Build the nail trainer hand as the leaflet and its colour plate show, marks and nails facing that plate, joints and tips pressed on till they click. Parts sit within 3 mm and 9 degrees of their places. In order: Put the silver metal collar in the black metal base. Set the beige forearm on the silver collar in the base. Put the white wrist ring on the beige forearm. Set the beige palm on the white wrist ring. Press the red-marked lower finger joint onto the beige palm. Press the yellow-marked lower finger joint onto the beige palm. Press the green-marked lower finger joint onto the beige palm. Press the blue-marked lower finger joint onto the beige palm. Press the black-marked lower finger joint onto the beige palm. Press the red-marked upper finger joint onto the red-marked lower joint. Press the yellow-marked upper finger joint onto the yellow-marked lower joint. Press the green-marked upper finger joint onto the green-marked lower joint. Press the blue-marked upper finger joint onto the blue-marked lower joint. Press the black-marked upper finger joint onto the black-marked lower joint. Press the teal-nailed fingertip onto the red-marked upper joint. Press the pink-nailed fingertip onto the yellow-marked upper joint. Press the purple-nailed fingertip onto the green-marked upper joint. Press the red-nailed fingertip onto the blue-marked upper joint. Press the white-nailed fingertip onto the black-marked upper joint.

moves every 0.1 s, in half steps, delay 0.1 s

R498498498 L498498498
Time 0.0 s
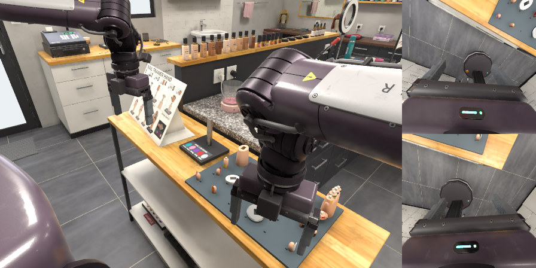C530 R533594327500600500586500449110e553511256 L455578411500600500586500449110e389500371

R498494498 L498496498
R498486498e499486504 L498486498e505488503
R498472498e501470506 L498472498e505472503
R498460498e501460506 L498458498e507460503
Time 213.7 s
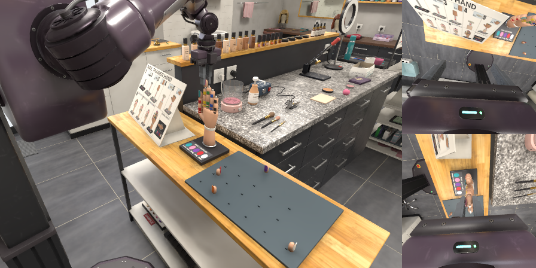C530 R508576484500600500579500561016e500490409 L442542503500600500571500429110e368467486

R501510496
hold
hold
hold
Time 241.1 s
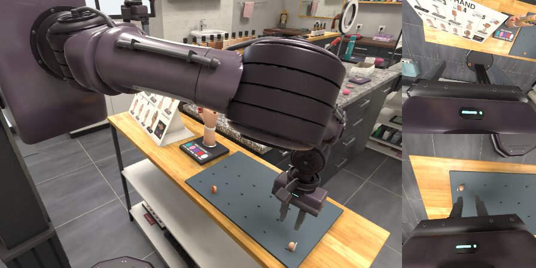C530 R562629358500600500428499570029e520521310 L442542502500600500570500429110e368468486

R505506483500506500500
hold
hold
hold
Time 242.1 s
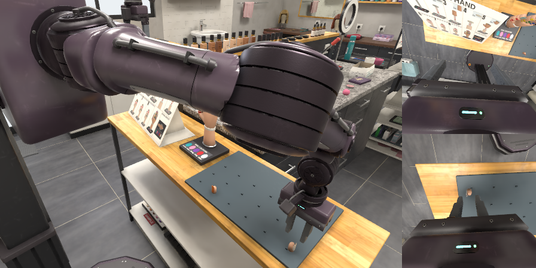C530 R563631356500600501431499573029e520522310 L442542502500600500571500429110e368468486

R498500498
R498520498500498500500
R496540501500496500500
R496546503500496498500
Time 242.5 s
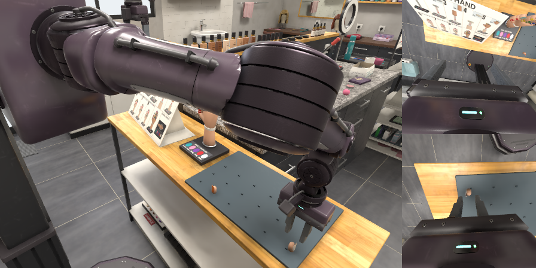C530 R563634355499600500431499572029e521522312 L442542502500600500571500429110e368468486

R498544500
R498534498
R496522501500500500500
R498510500
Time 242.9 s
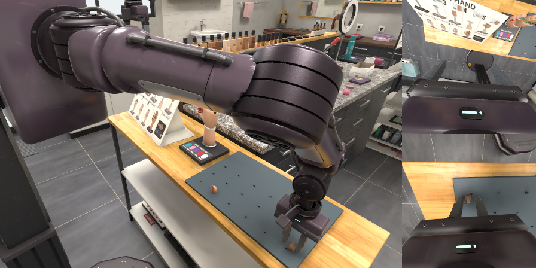C530 R563643356500600500430500571029e524524316 L442542502500600500571500429110e368468486

hold
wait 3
R498498498
hold
hold
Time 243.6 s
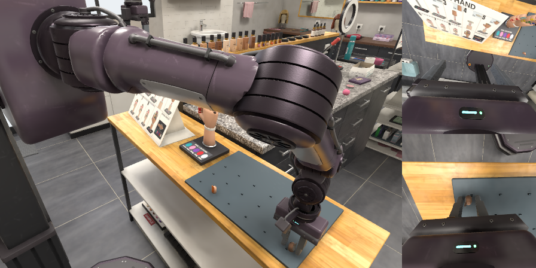C530 R563644355500600500430500571029e524524316 L442542502500600500571500429110e368468486

hold
R498496500500500500471
hold
R498498500
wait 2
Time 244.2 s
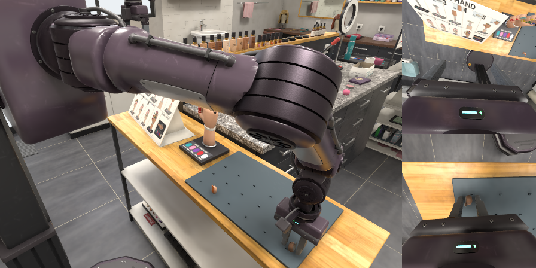C530 R564644355500600500430500571020e524524317 L442542502500600500571500429110e368468486

hold
hold
hold
R498478500
R498442500
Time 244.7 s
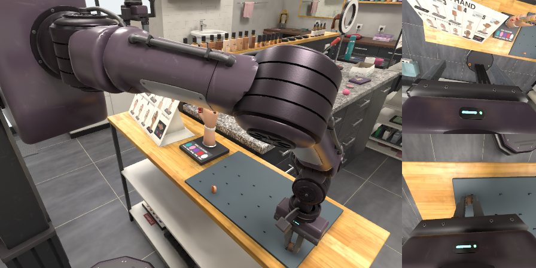C530 R564644355500600500430500571016e524524316 L442542502500600500571500429110e368468486

R491412516500508500500
R478398541500518500500
R469404568498528500500
R460422594498538500500
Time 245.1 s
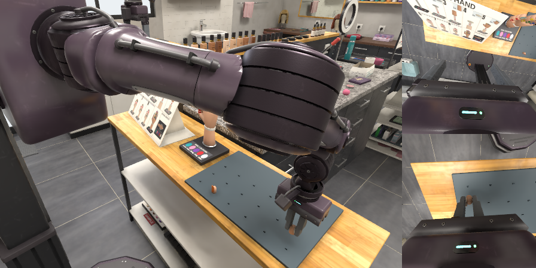C530 R561625362501600501436500577016e520521310 L442542502500600500570500429110e368468486

R455438609498544500500
R454442612500546502500
R453442610500546502500
R453442608500546500500
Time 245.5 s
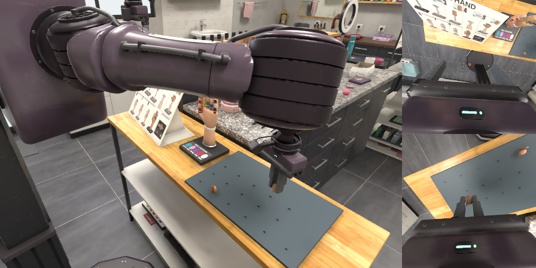C530 R552611385500600500465500594016e527518322 L442542503500600500571500429110e368468486

R452444610500548500500e531460592
R452444610500548500500e524436605
R455442609500546500500e514432605
R455442607500546500500e504444605
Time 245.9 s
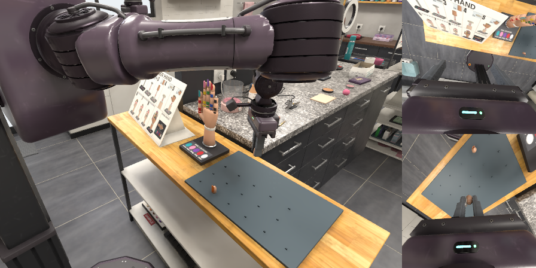C530 R542599409500600500500500600016e532506343 L442542502500600500571500429110e368467486

R455442609500548500500e494444608
R455444607500548500500e484450610
R455442607500546500500e473452608
R453442608502546500500e463454606
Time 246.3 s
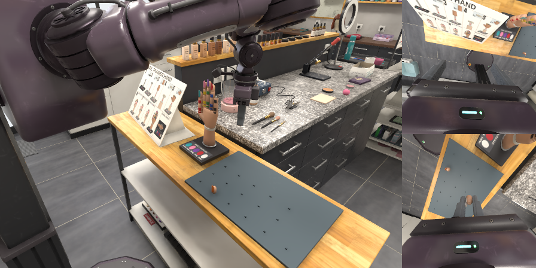C530 R533587434500600500535500594016e529495366 L442542502500600500571500429110e368467486

R455442606502546500500e454460604
R457444605500546500500e442464604
R459450596500542500500e438472597
R464456583502536500500e439478580
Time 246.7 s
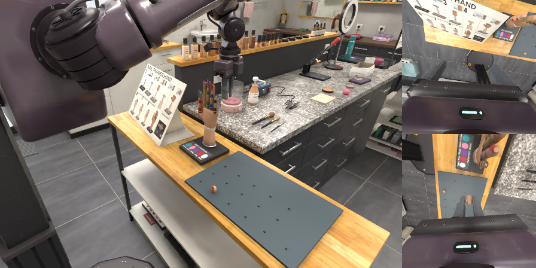C530 R524574458500600499565500576016e517486387 L442542503500600500571500429110e368467486

R474464563502528500500e450488562
R482474543502520500500e463498547
R490486522502512502500
R497494505
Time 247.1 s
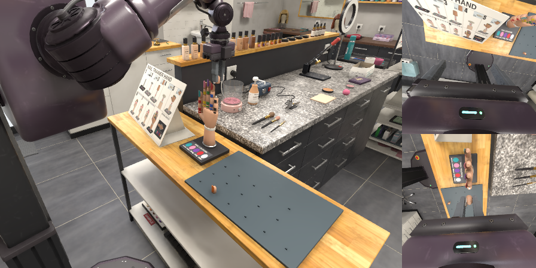C530 R518567471500600500579500562016e509484397 L442542503500600500571500429110e368467486

R499498496500500500500
hold
hold
hold
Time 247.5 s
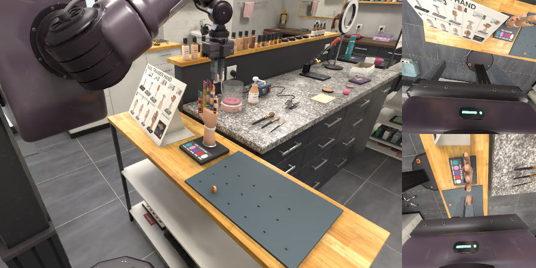C530 R518567472500600500579500561016e509484397 L442542503500600500570500429110e368467486

hold
R502500491
hold
hold
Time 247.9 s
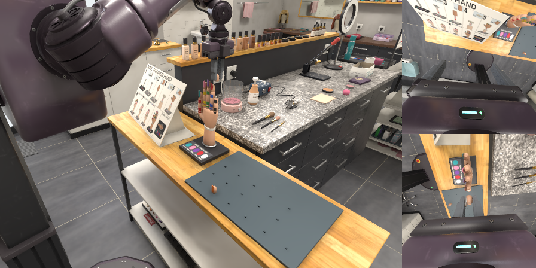C530 R518567471500600500579500561016e509484397 L442542503500600500571500429110e368467486

hold
hold
R499522496500502500500
R499546496500504500500
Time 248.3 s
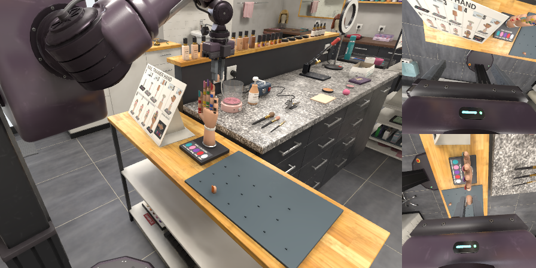C530 R518568471500600500579500561016e510485397 L442542503500600500571500429110e368467486

R501552494
R501544496
R499534496
R499524496
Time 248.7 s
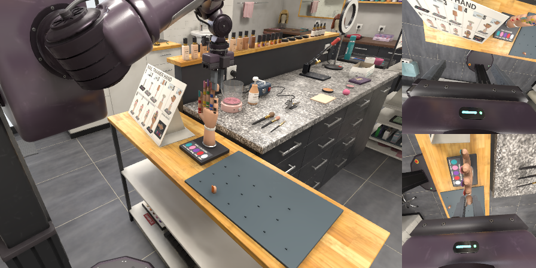C530 R519579471500600500580500560016e512490398 L442542503500600500571500429110e368467486

R499512496
hold
hold
hold
